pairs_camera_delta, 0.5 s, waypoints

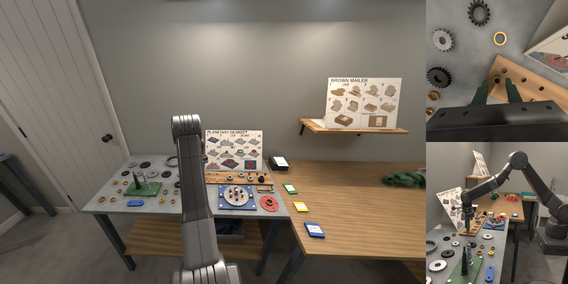R -91 204 969, 0 87 49, 86 -25 44, 35. Base. Camera 1553, 0 -87 -49

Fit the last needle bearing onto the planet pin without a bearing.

position x=+0 y=+15 z=+8 rotation rx=+0.0 ry=+0.0 rz=+0.0 | base forward=+0 left=+0 turn_left=+0.0
